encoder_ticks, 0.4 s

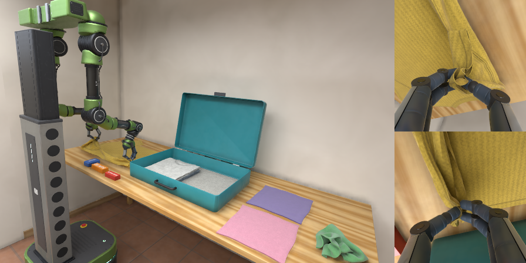R joints -5 -9 85 5 -110 9, 340 -190 61, 12 0 -99, 99 -7 12, 0, tips 0 -7 142, 12 7 144, -12 6 143. L joints -4 -16 102 -24 -105 -35, 349 247 119, 23 0 -97, -74 65 -18, 0, tips 0 5 140, 12 -9 144, -12 -8 143. Torso joints 821. Base. Camera -642 -1402 636, 81 54 -23, 57 -82 6
1991,1949,3020,2110,801,2153,0,0,-7,142,12,7,144,-12,6,143,2002,1861,3209,1776,854,1645,0,0,5,140,12,-9,144,-12,-8,143,821,0,0,2048

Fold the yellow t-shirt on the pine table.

2015,2014,2924,2157,801,2218,0,0,15,128,12,-11,135,-12,-10,136,2005,1970,3057,1750,862,1590,0,0,-14,129,12,9,135,-12,8,136,821,0,0,2048
